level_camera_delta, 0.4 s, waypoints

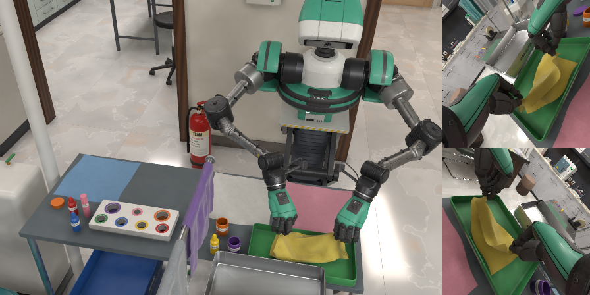R 211 1023 972, 2 100 -1, 32 -1 -95, 0, tips 14 48 123, 22 47 125, 6 53 127, -13 47 122, -28 49 110. L 374 1011 933, 0 100 -1, 66 1 75, 0, tips 15 -46 124, 23 -57 127, 2 -48 124, -13 -47 121, -28 -49 110. Base. Camera 1115, 0 59 81, 100 -1 0

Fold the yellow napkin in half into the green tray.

R530530500499500501500t508538475i495476487m499483490r500500500l500500500 L500508500500499500500t507460473i496530485m503509495r500500500l500499500 B500499500
